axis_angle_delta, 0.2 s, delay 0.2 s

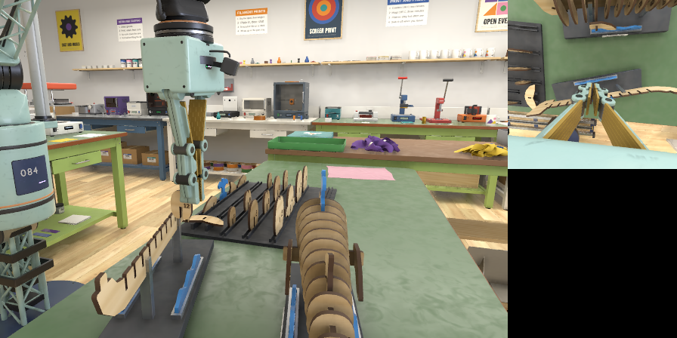R 932 -352 201, 0 2 -100, -5 -100 -2, 5. Camera 1201 -858 363, -29 93 -22, 95 30 0

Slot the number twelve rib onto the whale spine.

position: 0.9 -12.0 1.1; rotation: -0.06 -0.04 1.00 16.1; gripper: 0.0
